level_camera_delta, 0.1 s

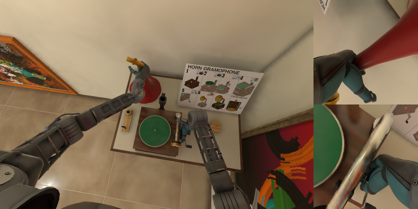R 148 863 123, -19 67 -72, 11 75 66, 11, tips 15 33 124, 23 59 125, 6 59 125, -10 43 56. L -114 721 539, -52 11 85, -85 4 -52, 23, tips 14 2 124, 19 -35 72, 6 -36 69, -9 -34 63. Base. Head 24 69. Camera 939, 0 93 36, 100 0 0

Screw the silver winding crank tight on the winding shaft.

R500500500500500500504t501497500i500503500m500503500r500500500 L501500500500500500502t500500500i500498496m500497494r500496497 B500500500
